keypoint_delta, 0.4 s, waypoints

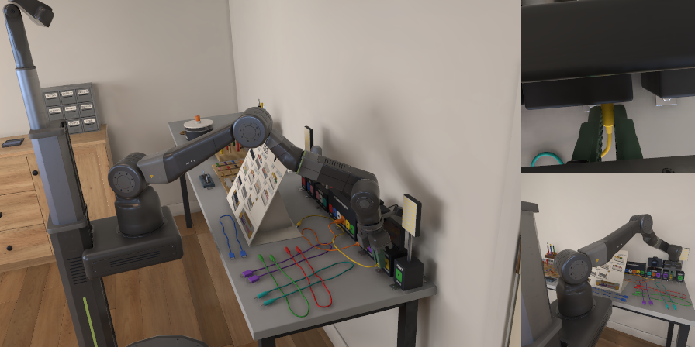R 297 772 1187, 22 97 6, 27 0 -96, 11. Base. Camera 1619, -3 37 93, 100 7 0

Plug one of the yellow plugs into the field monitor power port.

R499499500495500516505500483 B500500500
